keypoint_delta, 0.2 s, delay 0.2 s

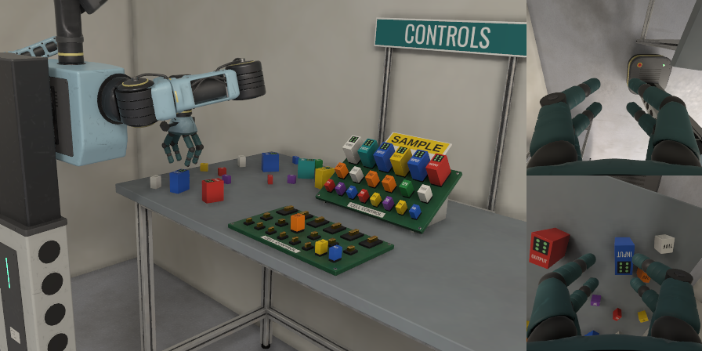R -233 437 1625, 1 100 -2, -85 2 52, 45, tips 19 -31 131, 19 30 131, -19 30 131, -19 -30 131. L -611 320 1835, 0 100 0, 77 0 -63, 34, tips 19 25 131, 19 -25 131, -19 -25 131, -19 25 131. Base. Camera 541, 1 28 96, 100 -2 0

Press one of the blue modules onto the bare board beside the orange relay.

R487519511498501504497499503i500500500m500500500r500500500 L501500499503499497496499503t500500500i500500500m500500500r500500499 B500500500
